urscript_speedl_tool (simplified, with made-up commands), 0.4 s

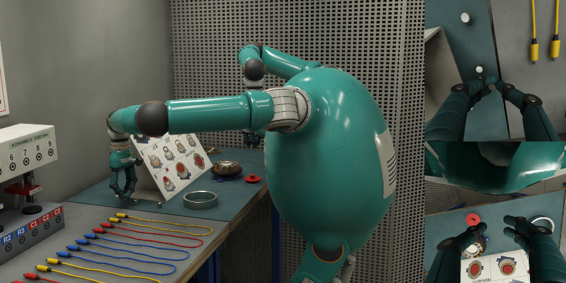R 128 401 1644, -1 100 -1, -50 -1 -87, 28, tips 0 -23 146, 12 22 147, -12 22 147. L -296 532 1529, -1 100 0, -57 0 -83, 1, tips 0 8 145, 12 -5 145, -12 -14 147. Base. Camera 577, -1 24 97, 100 3 0

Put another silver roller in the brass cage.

right: speedl(in_tool([0.000, 0.000, 0.000, 0.00, 0.00, 0.00]), a=5)
right: rq_move(198)
right: set_thumb([0.000, 0.000, 0.000])
right: set_index([0.000, 0.000, 0.000])
right: set_middle([0.000, 0.000, 0.000])
left: speedl(in_tool([0.218, -0.052, -0.024, -0.01, 0.00, 0.50]), a=5)
left: rq_move(255)
left: set_thumb([0.000, -0.003, -0.001])
left: set_index([0.000, 0.000, 0.000])
left: set_middle([0.000, 0.004, -0.003])
set_base([0.000, 0.000, 0.000])
